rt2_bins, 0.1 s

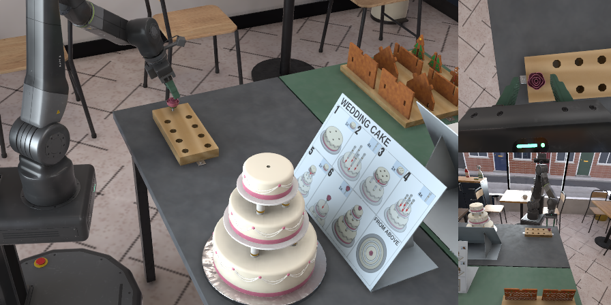R 412 297 886, 32 11 -94, 31 -95 0, 56. Base. Camera 465 -1424 1913, 6 80 -60, 100 -7 0

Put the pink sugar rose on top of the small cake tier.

0 129 128 124 128 128 128 126 128 128 128
